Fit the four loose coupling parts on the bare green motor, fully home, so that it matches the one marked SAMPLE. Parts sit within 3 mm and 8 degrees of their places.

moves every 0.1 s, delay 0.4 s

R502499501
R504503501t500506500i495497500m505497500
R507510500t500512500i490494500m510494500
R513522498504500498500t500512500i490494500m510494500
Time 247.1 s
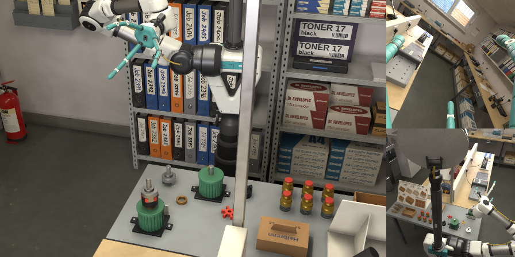C532 R450633558465507407407486534175t500404700i583548700m417548700e406640678

R520534496510500495500t500511500i491495500m509495500
R525543494516500492500t500511500i490495500m510495500
R528550493519501490500t500511500i490495500m509495500
R528552493520501489500t500511500i491495500m509495500e514477475
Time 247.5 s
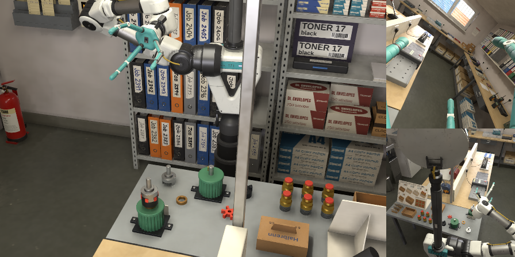C532 R452637557465508407407487534157t500415700i573542700m427542700e407639677

R528553493521501489500t500511500i491494500m509494500e513481471
R527554493521501489500t500511500i491494500m509494500e512486469
R526554493521501489500t500511500i490494500m510494500e512489467
R525555492521501490500t500511500i490494500m510495500e511492464
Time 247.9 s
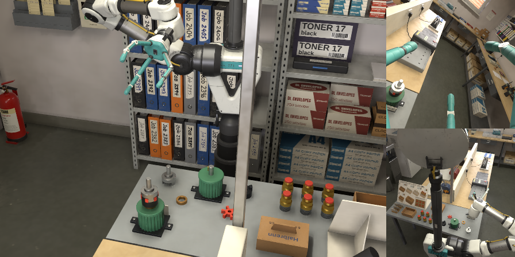C532 R460656555466531411406490532129t500430700i562536700m438536700e413627670

R525555492521501490500t500511500i490494500m510495500e510496462
R524556492521502490500t500512500i490494500m510494500e508500459
R523556492521502489500t500511500i490494500m510494500e508504459
R522557492521502489500t500505500i496498500m504497500e507508458
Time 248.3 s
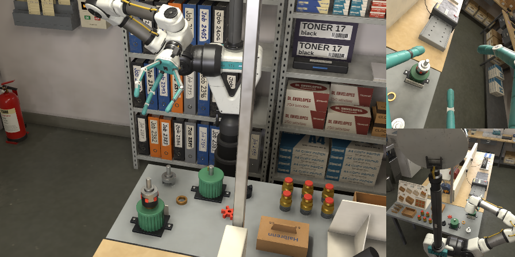C532 R470677553471557423405494532100t500444700i549528700m450529700e419621658

R521557492520502489500t500504500i495498500m504497500e506513458
R520558493520502490500t500505499i494497499m506497499e505518456
R519559493521502490500t500515497i482490496m518490496e505522456
R517560492521502490500t500503499i496498499m504498499e505527455
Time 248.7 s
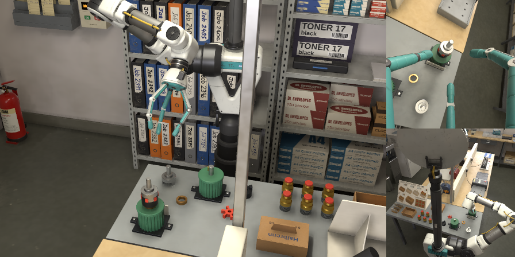C532 R478699551477578441406498533074t500458700i538522700m462522700e424620642

R516560492521502491500t500495501i505503501m496502501e505531456
R514561493520502491500m491505502e504536457
R513562494520503491500e504539459
R510561495519503491500e504542462
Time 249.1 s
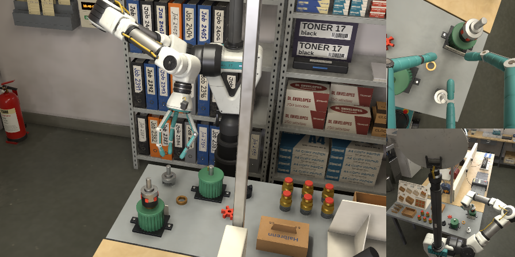C532 R485721550486592464407500536048t500469698i525515697m474515697e428626626

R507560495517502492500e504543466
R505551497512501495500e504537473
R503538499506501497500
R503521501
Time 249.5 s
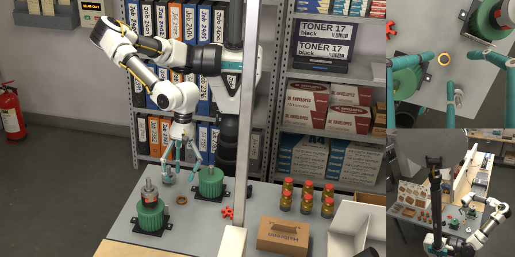C532 R490744549495599489408500539067t500460700i535520699m465520699e431639610

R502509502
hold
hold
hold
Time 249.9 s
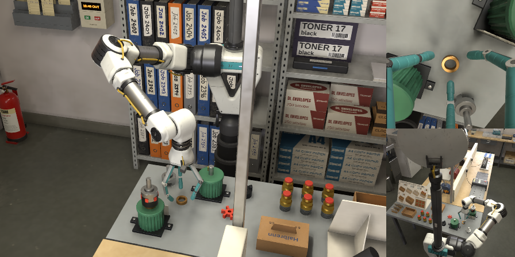C532 R491759548500600500409500541067t500460700i535520699m465520699e432648603

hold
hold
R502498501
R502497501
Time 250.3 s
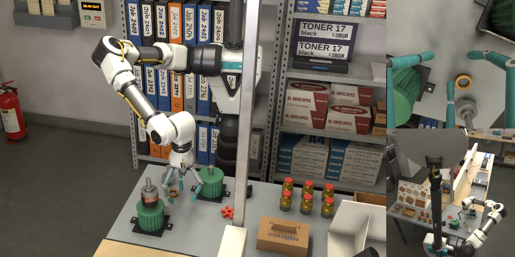C532 R491760548500600500409500541067t500460700i535520699m465520699e432649603

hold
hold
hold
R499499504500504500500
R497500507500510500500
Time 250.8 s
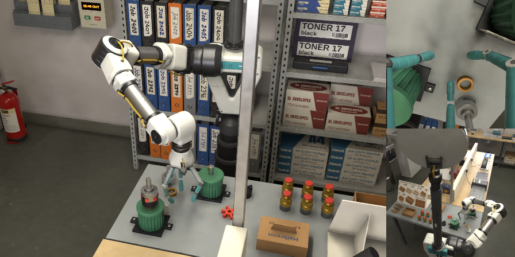C532 R491760548500600500409500541067t500460700i535520699m465520699e432648603

R493501513500519500500
R489502517500526500500
R486502520500531500500
R485502521500534500500e486496517
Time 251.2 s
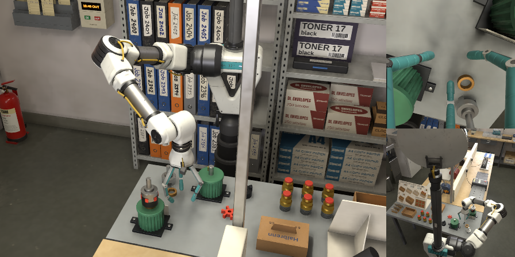C532 R491760549500600500411500545067t500460700i535520699m465520699e431648603

R486502521500534501500e486498516
R487502520500533501500e488498515
R490502516501527500500
R493501512501519500500
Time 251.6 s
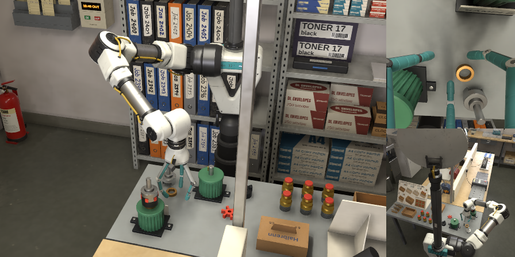C532 R486761555500600500432500573067t500460700i535520699m465520699e428645608

R497500507500510500500
hold
hold
R501499501
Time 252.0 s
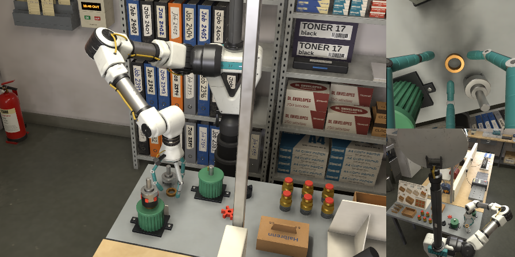C532 R482762561500600500460500592067t500460700i535520699m465520699e424644613

hold
Rt500503500i498498500m502499500
R501501500t500505500i496497500m504498500
R500504500t500505500
R500506500t500505500i496498500m504498500
R500506501t500504499i495497499m505497499
